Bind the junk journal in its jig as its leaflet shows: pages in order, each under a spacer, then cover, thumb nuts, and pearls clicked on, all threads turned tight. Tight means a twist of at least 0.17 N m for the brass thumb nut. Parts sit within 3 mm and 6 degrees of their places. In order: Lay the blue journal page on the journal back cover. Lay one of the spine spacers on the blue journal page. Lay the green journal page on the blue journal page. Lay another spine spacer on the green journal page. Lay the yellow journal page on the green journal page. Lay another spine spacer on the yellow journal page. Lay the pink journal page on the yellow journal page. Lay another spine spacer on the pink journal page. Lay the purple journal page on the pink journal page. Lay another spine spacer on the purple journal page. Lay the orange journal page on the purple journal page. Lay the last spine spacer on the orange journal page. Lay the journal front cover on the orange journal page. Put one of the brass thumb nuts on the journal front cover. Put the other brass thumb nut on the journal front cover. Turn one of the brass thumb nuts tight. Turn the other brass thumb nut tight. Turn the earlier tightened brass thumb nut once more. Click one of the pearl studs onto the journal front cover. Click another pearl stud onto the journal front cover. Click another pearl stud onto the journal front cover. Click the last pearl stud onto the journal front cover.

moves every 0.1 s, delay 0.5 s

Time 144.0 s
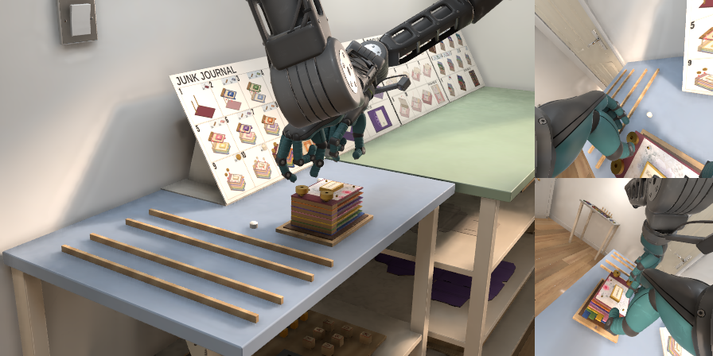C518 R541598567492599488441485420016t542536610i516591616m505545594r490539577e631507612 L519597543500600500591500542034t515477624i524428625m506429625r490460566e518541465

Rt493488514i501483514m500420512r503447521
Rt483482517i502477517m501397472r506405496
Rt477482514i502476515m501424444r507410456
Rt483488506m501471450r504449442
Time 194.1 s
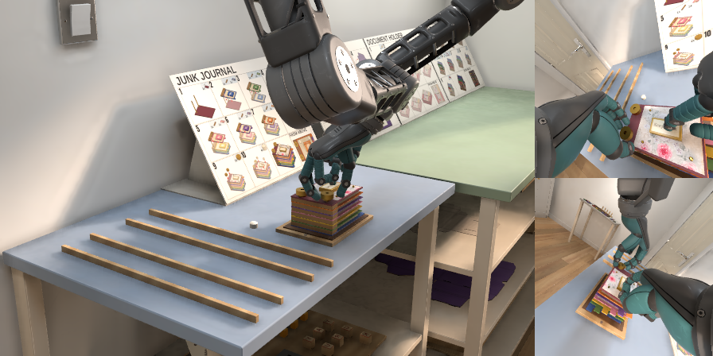C518 R541607567491599487441484421000t533578595i529610621m505540564r490538559e628512610 L530603534500600500599500516032t515476624i524430626m506430625r490460566e517539457

L500500500500506500500t500496500m500504500
L500500500500509500500t500496500i500504500m500504500
L500500500500518500500t500496500i500504500m500504500e480505493
L500500499500529500500t500496500i499499500m500504500
L500501499500541500500t500499500i499501500m500499500
Ri500493503 L500501499500550500500t500494498i499504499m500501499r500500499
L500500500500554500500t501490497i499508498m500504498r500500497e435501487
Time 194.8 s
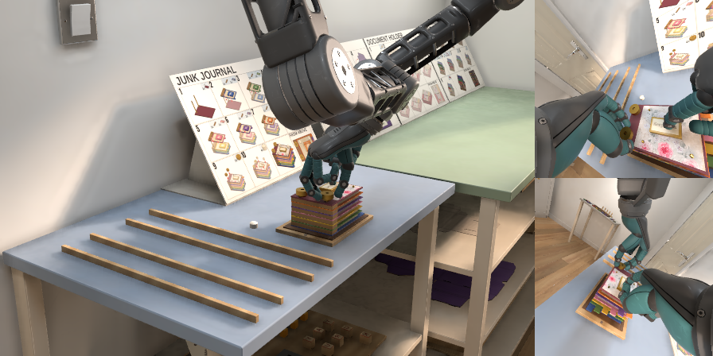C518 R541607567491599487442484421000t533578595i529610621m505540564r490538559e628512610 L530603534500600500599500511022t515472624i524436625m506434625r490460566e516540456

L500500499500555499500
L499500499500555499500t500490497m500506498r500500497
L500500499500555499500t499489497i499506498r500500497e432490503
L500500500500556499500t499488496
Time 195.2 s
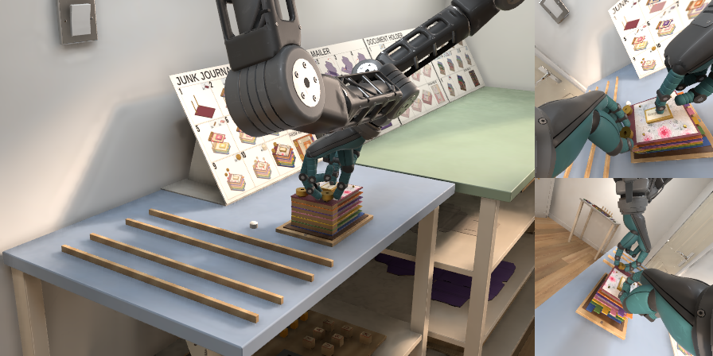C518 R541607567491599487441484421000t533578595i528610621m505540564r490538559e628512610 L530603534500600500594500466020t515470625i524436626m506436625r490460566e504542452

Ri499493502 L499500500500556499500r500500497
L499500499500555499500e438483530
L499500500500554499500t499489497m500506498r500499497
L499499500499552499500
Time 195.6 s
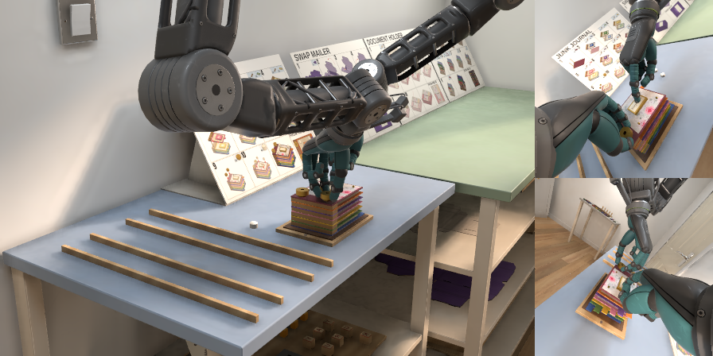C518 R541607567491599487441484421000t533578595i529610622m505540564r490538559e628512610 L530603535499600500542500409017t516469624i524438625m506437625r490460562e479541448

L500499501499550499500e453477565
L500500501499548499500t499489497r500499499
L500499501499547499500
L501499501499545499500
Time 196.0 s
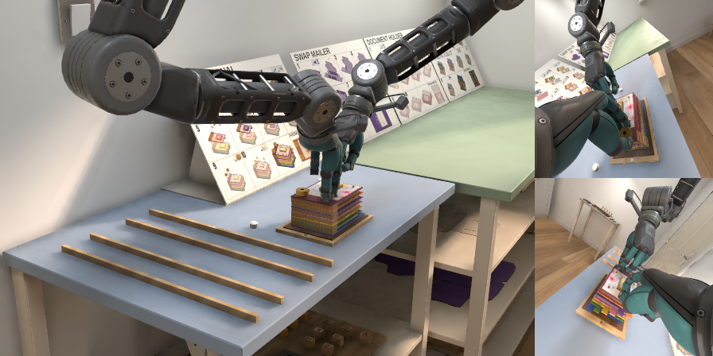C518 R541607567491599487441484421000t533578595i529610621m505540564r490538559e628512610 L530603535499600501466500406016t516469624i524438625m506436625r490460559e453535456

L500499501499542499500r499499499
L500500501498539500500
L499500501498537500500e518459578
L500500501499537501500e522475553
